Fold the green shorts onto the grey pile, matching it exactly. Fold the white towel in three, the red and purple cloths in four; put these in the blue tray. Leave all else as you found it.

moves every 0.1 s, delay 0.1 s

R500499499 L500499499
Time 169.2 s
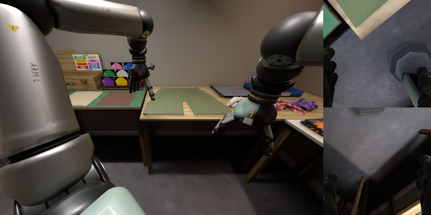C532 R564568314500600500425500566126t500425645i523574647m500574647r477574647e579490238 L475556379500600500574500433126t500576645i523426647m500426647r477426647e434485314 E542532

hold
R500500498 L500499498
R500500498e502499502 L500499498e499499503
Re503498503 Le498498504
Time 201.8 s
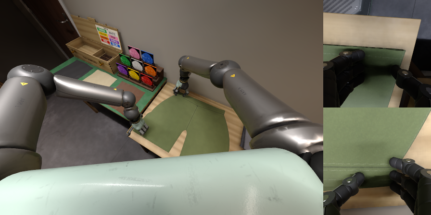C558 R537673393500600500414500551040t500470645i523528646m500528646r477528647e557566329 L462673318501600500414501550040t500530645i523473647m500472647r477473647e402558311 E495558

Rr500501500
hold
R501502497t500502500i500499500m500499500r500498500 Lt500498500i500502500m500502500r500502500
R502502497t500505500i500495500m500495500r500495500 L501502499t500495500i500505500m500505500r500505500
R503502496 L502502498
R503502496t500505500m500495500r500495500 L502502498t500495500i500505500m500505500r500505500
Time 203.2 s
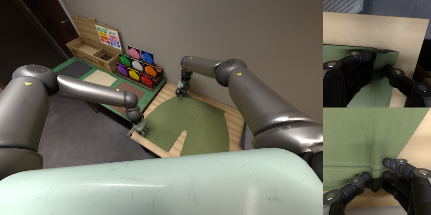C558 R540673391500600500414500551016t500482645i523517647m500515646r477514647e562565329 L465673316501600500414501550014t500517645i523485646m500486646r477485646e404559312 E495558

R504502496t500505500i500494500r500495500 L502502497t500495500m500505500r500505500
R504502496t500505500i500494500m500495500r500495500 L502502497t500495500i500504501m500505500r500505500
R504502496t500505500i500494500m500495500r500495500 L502502497t500494500i500505500m500505500r500505500
Rt500505500i500494499m500495500r500495500 Lt500494500i500505500m500505500r500505500
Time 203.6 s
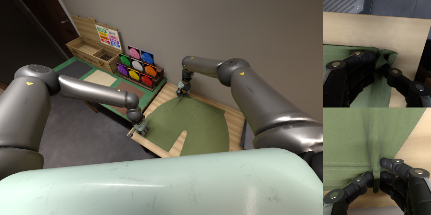C558 R541673391500600500414500551007t500486645i523512647m500511647r477509647e564565329 L466673315500600500413500550007t500514646i523490647m500489647r477490647e405559312 E495558

Rt500505500i500493499m500494500r500495500 Lt500499499i500505500m500506500r500505500
Rt500501500i500493499m500493499r500494500 L500503498i500505500m500506500r500506500
Rm500498499r500494500 L500503498i500505500m500502499r500506499
Rt500500499i500493499r500494499 Li500506500r500507499
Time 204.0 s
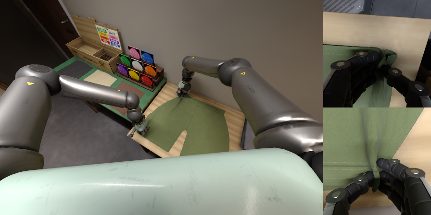C558 R541672391500600500414499551006t500486646i523508647m500511648r477505648e565564329 L466673315501600500414500550006t500515646i523495647m500492647r477494647e405559312 E495558

Ri500493499 L499502499t500493497i500503498m500505498r500504498
Ri500493499 Lt500483493i500507496m500510496r500508496
R502502497t500511496i500494497m500493498r500493497 Lt500475487i500511494m500515494r500512493
Rt500521490i500490494m500488495r500488494 Lt500474485i500511494m500516493r500513493
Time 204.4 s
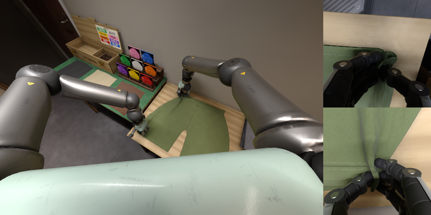C558 R541672391500600500414500551007t500486645i523505648m500510647r477503647e565564329 L466673315501600500414500550002t500512644i523499645m500492647r477499645e406559312 E495558

Rt500528485i500486492m500484493r500484492 Lt500475486
hold
Rr500490494
hold
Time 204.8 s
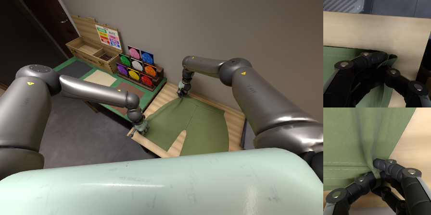C558 R541673390500600500414500551004t500490644i523503646m500511647r477493643e565564329 L466673315500600500414500550002t500511644i523501644m500492647r477502644e405559312 E495558

L499501498
R501498498 L499497498
R501495498500499499500r500497499 L500493497500500501500
R502492498 L500490497
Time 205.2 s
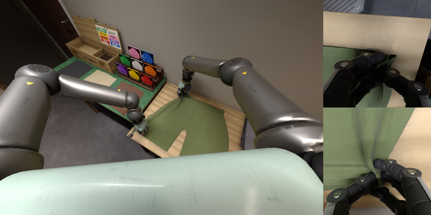C558 R541672390500600500414500550003t500493643i523503646m500513648r477489640e566564328 L466672315500600500414500550001t500509644i523502643m500491648r477502644e406558312 E495558

R503490498 L501488496m500518492
R506489497502500500500 L506486494m500520491
R509490495504500501500m500480491 L512484491i500502499
R511490494506500501500t500520488 L514483490
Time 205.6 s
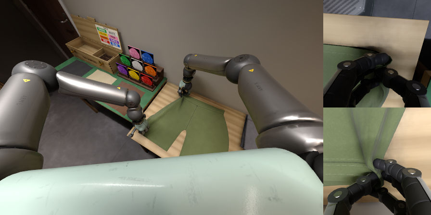C558 R543668389500600502413499550003t500494642i523503646m500514648r477488640e573560328 L469666313500600500414500550000t500507642i523508640m500490648r477502644e407555313 E495558

R511489494506500501500 L515482490
R510489493506500501500m500479491 L514483491
R509489494506500501500 L514483491
R509489494506500500500 L514483490
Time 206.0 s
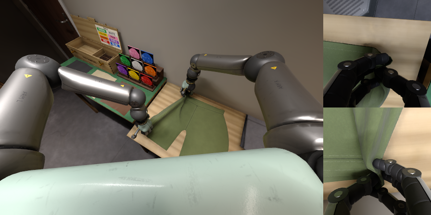C558 R547664386498599511414493550002t500494642i523502646m500514649r477488640e586556325 L475659309500600500414500550000t500506642i523508640m500489648r477502644e412552315 E495558

R509490494506500500500 L514483490
R509490494506500501500 L514483490e515488505
R510490494505500501500 L514483490e516488505
R510489494505500501500 L514483491
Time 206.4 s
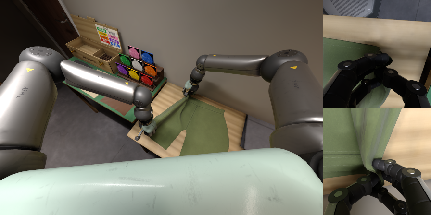C558 R550660384497598519414488549002t500494642i523502645m500514649r477488640e596553321 L482651306500600500414500550000t500506642i523508640m500489648r477503643e418547317 E495558

R509489495505500501500 L514483490
R508490494504500500500 L514484490e517485503
R508489494504500500500 L514484491e519476503
R508489494505500501500 L513484491e519480501
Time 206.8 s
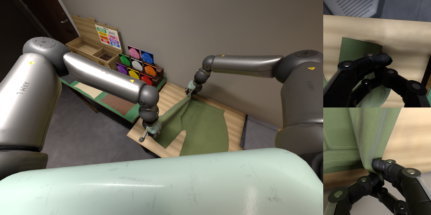C558 R554656382496597526414484548002t500495642i523501645m500514649r477488640e603551317 L488645302500600500414500550000t500506642i523508640m500489648r477504643e426541318 E495558

R508490494505500501500 L513484490
R509490494504500500500 L513484490
R508489494504500500500 L514483490e517483499
R507490494504500501500 L513484490e518477498
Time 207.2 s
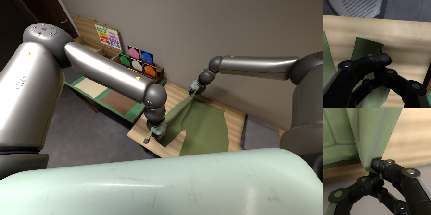C558 R558652380495595532414480547002t500495642i523501645m500514649r477488640e611549312 L495637298500600500414500550000t500506642i523508640m500489648r477505642e433534319 E495558

R508490494504500501500 L513484490e517480497
R508490494505500501500 L514483490
R508490494505500500500 L514483490
R508490494504500500500 L513484491
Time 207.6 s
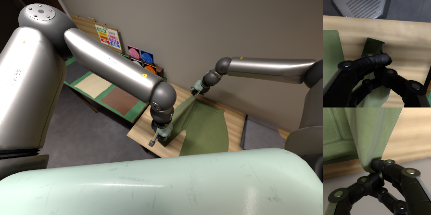C558 R561648378494592538414475545002t500495642i523501645m500514649r477488640e617548307 L501630294500600500414500550000t500506642i523508640m500489648r477505642e439527318 E495558

R507490495504500500500 L512485491
R504493497 L507490494
R501497499501500500500
R499499500
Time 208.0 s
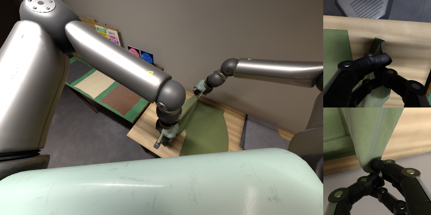C558 R563645377493591541414473544002t500495642i523500645m500514649r477488640e620548304 L504626293500600500414500550000t500506642i523508640m500489648r477505642e443525317 E495558

hold
hold
hold
hold
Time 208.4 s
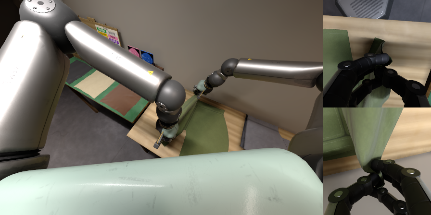C558 R563645377493591541415473544002t500495642i523500645m500514649r477488640e620548303 L504626292500600500414500550000t500506642i523508640m500489648r477505642e443525317 E495558

hold
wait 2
R504496497503500500500 L507494494
R509493494505500501500 L515489490e517485495
R511491492506500501500 L519486488e522477491
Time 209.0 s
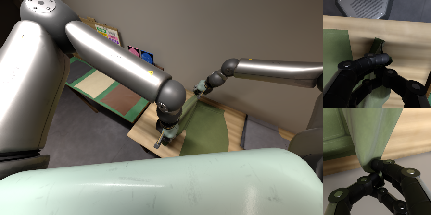C558 R565645376493590543415472544002t500495642i523500645m500514649r477488640e624548300 L507625291500600499414500550000t500506642i523508640m500489648r477505642e447522316 E495558

R511491491506500501500 L519486487e521481491
R510492492506500501500 L518487488
R509493493506500500500 L516487490
R509493493506500500500 L516487489
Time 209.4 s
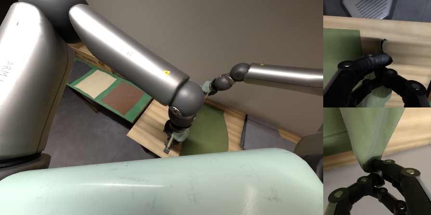C558 R569641373491585551415467541002t500495642i523500645m500514649r477488640e629548292 L515620287500600500414500550000t500506642i523508640m500489648r477505642e455516313 E495558

R509493493506500501500 L516488489
R506495495 L511492492
L503496496
hold
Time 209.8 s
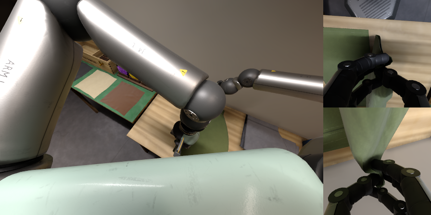C558 R572639371490582556416463539002t500495642i523500644m500514649r477488640e632549286 L521616284500600500414500551000t500506642i523508640m500489648r477505642e459515312 E495558

R499499501
hold
hold
R499499500 L499499498
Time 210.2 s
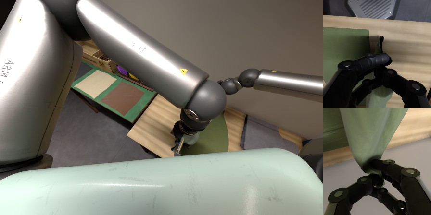C558 R572639371490582556416463539002t500495642i523500644m500514649r477488640e633549286 L521616284500600500414500551000t500505642i523508640m500489648r477505642e459515311 E495558

R496499502 L497499500 B499499498
R492499504501499499500 L494499501501499500500 B498498496
R490499505 L493500502 B497497495
R488499506500499500500e492498514 L492500502500499500500 B496496493
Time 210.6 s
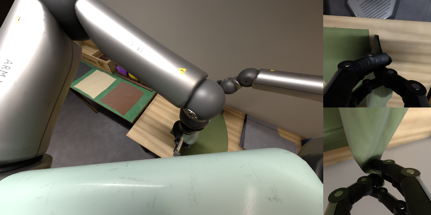C558 R570639372490582557415463538002t500495642i523500644m500515649r477488640e632549288 L520616284500600500413500550000t500505642i523508640m500489648r477505642e458515311 E495558

R485499508500498500500e490496517 L489499503500498500500 B496495491
R482499510500497500500 L488499505500497500500 B495494490
R479499511500497500500 L486499506500497500500 B494494489
R477500512 L484499506500497500500 B493493487
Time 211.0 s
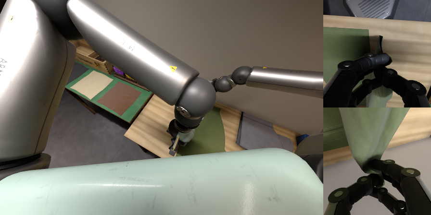C558 R564639376488582556414463536002t500495642i523500644m500515649r477488640e628548294 L515616287500600500412500547000t500505642i523508640m500489648r477505642e453515313 E495558

R475499512501497499500 L483499506500497500500 B493492485
R472498513501496499500 L482499507500497500500 B492491484
R470499515500496500500 L480499507500497500500 B491491483
R468499515500497500500e475499526 L479499507501496500500 B490490482
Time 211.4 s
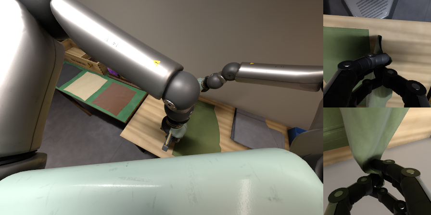C558 R553639381486582556412463532002t500495642i523500644m500515649r477488640e620549303 L508616290500600500410500543000t500505642i523508640m500489648r477505642e445515314 E495558

R465499514500496500500e474498526 L478499508501496500500 B490489480
R463498515501496500500e471499524 L477499508500496500500 B490489479
R463498516501496500500 L476499508500496501500 B489489479
R461500515500496499500 L474500508500495501500 B489488479
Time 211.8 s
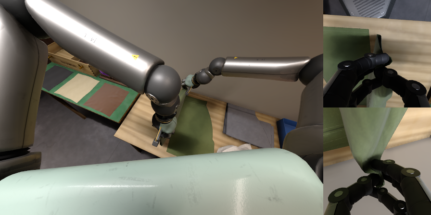C558 R538639388482582555411463527002t500495642i523500644m500515649r477488640e609548313 L499616294500600500408500538000t500505642i523508640m500489648r477505642e435515314 E495558

R460499514500495499500 L474499507500495500500 B489488478
R459498514501495500500 L474499506500496500500 B489488477
R458499514501495500500e465503518 L473499507500496500500e470499493 B488488477
R458499512501496500500e463502517 L474499506500495500500e471498492 B488488478
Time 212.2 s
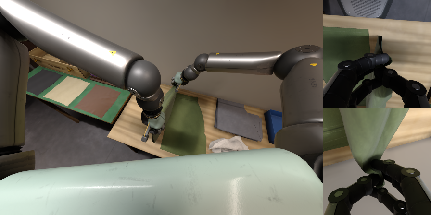C558 R521639394479582553409464520002t500495642i523500644m500515649r477488640e595549321 L488616298500600500405500532000t500505642i523508640m500489648r477505642e423515312 E495558

R458498512501496500500e463503515 L473498506500495500500 B488487478
R459498511500495500500e464504513 L473498505500495500500 B489488478
R460498510500495500500e462504510 L474499505500495500500 B489488478
R460498510501496500500e464503509 L475499504500496501500 B489488478
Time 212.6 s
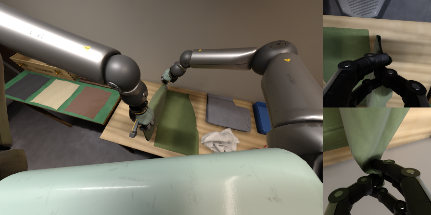C558 R503638399475582551408463514002t500495642i523500644m500515649r477488640e580549327 L477615301500600500403500525000t500506642i523508640m500489648r477505642e409515307 E495558

R461499509501496500500 L475499504500496501500 B489488479
R463500507501496500500 L477499503501496500500 B489489479
R464499506501496500500 L477499502501496500500 B490490480
R466498506501496500500 L478499502500496501500 B491490482
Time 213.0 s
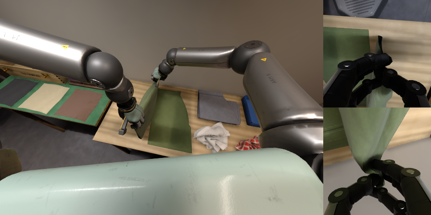C558 R486639403472582550407463508002t500495642i523500644m500515649r477488640e565552329 L467615303500600500402500519000t500505642i523508640m500489648r477505642e399516302 E495558

R467499506500496500500 L479499503500496501500 B491490483
R470499505500497500500 L481499502500497500500 B491491483
R474499503501497500500 L483499500500497500500 B492492485
R476498502501497500500e470502498 L484499500500497500500 B493493486
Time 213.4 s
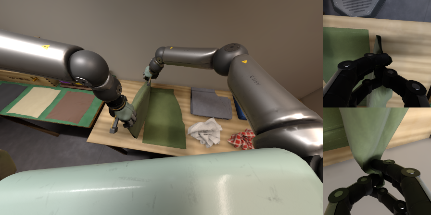C558 R472639405469582548407463504002t500495642i523500644m500515649r477488640e552554329 L458615304500600500401500514000t500506642i523508640m500489648r477505642e390518297 E495558

R479499502 L486499501500497500500 B494493488
R481498503501498500500 L488499501 B495494489
R484499502 L490499500500498501500 B496495491
R488499501501499500500 L493499499 B496496493
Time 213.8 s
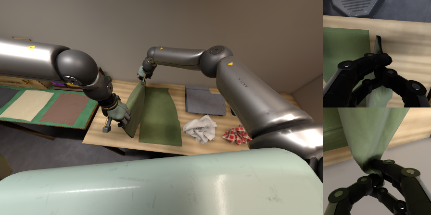C558 R462639406468582547407463500002t500495642i523500644m500515649r477488640e542555328 L452616305500600500401500510000t500506642i523508640m500489648r477505642e385519293 E495558

R491499500500499500500 L495499499e496498496 B497497494
R494499500 L496498499501499500500 B498498496
R498499500 B499499498
L500499499
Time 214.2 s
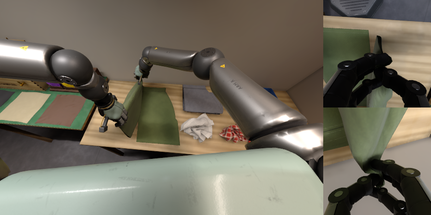C558 R458639407467582547407463499002t500495642i523500644m500515649r477488640e537556328 L449616306500600500400500509000t500506642i523508640m500489648r477505642e382519291 E495558

hold
hold
hold
R501498498 L501499499
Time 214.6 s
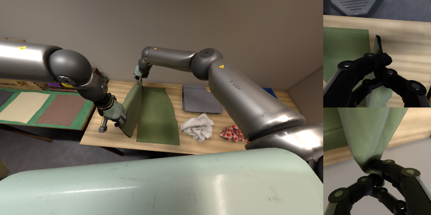C558 R458639407467582547407463499002t500495642i523500644m500515649r477488640e537556327 L449616305500600500400500508000t500506642i523508640m500489648r477505642e383519291 E495558

hold
R502499499
hold
hold
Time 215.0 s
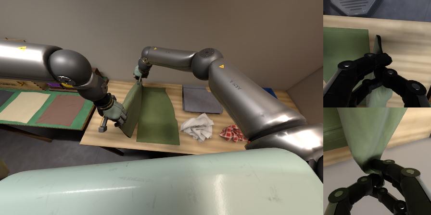C558 R458639407467582547407463499002t500495642i523500644m500515649r477488640e537556327 L449616306500600500400500509000t500505642i523508640m500489648r477505642e382519291 E495558

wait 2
L503499498
R506500498 L509500498e509493506
R511501498 L516501498e517487510
R514501498 L519501499e520490512
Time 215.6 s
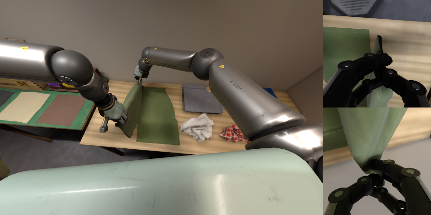C558 R459640406467582547407464499002t500495642i523500644m500515649r477488640e540556328 L452616306500600500400500509000t500505642i523508640m500489648r477505642e387516294 E495558

R515502498 L520502499r500505498
R513502497 L519501499
R511502497 L517502498i500501500
R510503497 L516506498
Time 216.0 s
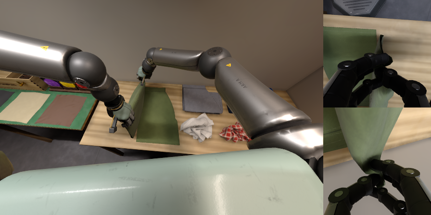C558 R464640406467582547407463499001t500496642i523499644m500515649r477488640e545555329 L459617305500600500400500509000t500505642i523508640m500489648r477506642e394515299 E495558

R509505498 L515509498
R509506498499500500500 L515511498
R509505499 L515511498
R508505499499500499500 L515511497t500481489
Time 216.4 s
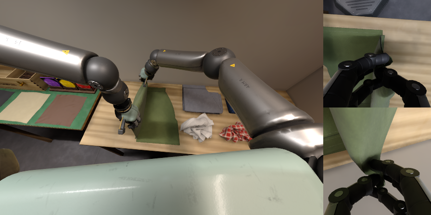C558 R468643405467583546407463500001t500496641i523499644m500515649r477488640e548557329 L466622305500600500400500509000t500505642i523508641m500489648r477507642e401518305 E495558

R508505498 L515511497
R508505498 L514511497
R509506499 L514511498i500501500
R508506498499500499500 L514511498m500522491e516507509
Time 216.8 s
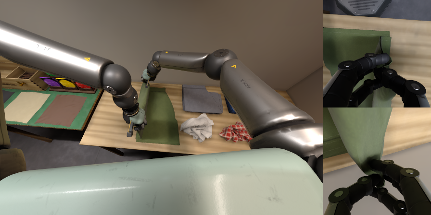C558 R471646405468583546407464500001t500496641i523498644m500515649r477488640e550558329 L472627304500600500400500508000t500505642i523508641m500488649r477507642e408522310 E495558

R508506498 L514512498e517507509
R508506498 L515512497i500501499m500523490r500503498
R510507498499500500500 L515514497t500482489
R509507498499500499500 L516514497i500501499r500503498e514519509
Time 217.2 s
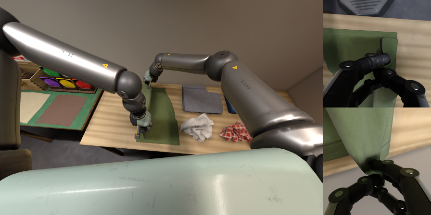C558 R474649405469584545406465500001t500496641i523498644m500515649r477488640e552559329 L478633304500600500400500508000t500504642i523509640m500488649r477508641e416526314 E495558

R509507499499500499500 L516514497i500501500
R509507498 L515514498
R509507498499500499500 L515514497
R509507498 L516515497
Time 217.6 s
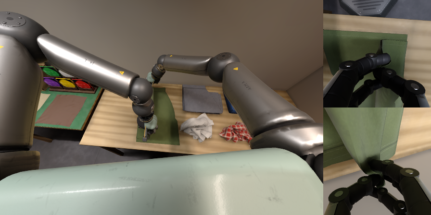C558 R478653405470585543406466501001t500496641i523498644m500515649r477488640e554561329 L484639303500600500400500508000t500504642i523510640m500488649r477508641e424533317 E495558

R509507498 L515514497
R509507498499500499500 L515514497
R508507498 L515514498
R508507498 L515515497
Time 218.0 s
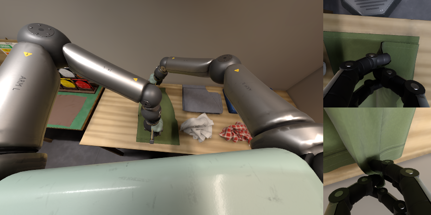C558 R482656404471586542406467501001t500496641i523498644m500515649r477488640e555562329 L491646303500600500400500508000t500504642i523510640m500488649r477508641e431539319 E495558

R509507498499500499500 L515514497
R509507498 L515515497
R508507498499500499500 L514515497
R508508498e498503499 L514516497
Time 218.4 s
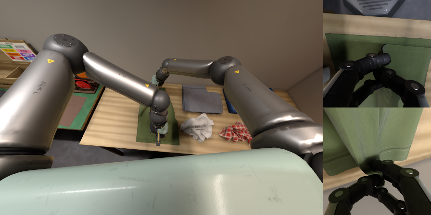C558 R485660404472587541405468502001t500496641i523498644m500515649r477488640e556564329 L497653302500600500400500508000t500504642i523510640m500488649r477508641e438545320 E495558

R508507499499500499500e497502499 L514515498
R508507499 L514515498
R508507498 L514515497
R508507498499500499500 L514515497
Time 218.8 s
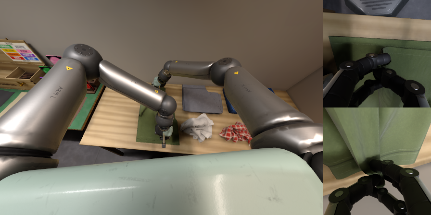C558 R489664404472588540405469502001t500496641i523498644m500515649r477488640e557565328 L504660301500600500400500508000t500504642i523510640m500488649r477509641e445551320 E495558

R508507498 L513514497
L508509498
hold
hold
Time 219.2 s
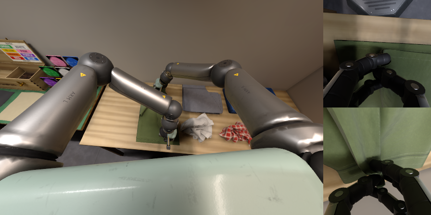C558 R491666403473588539405470502001t500496641i523498644m500515649r477488640e557566328 L508665301500600500400500508000t500504642i523510640m500488649r477509641e449554319 E495558

hold
R500499499
hold
R500499500 Le501497500
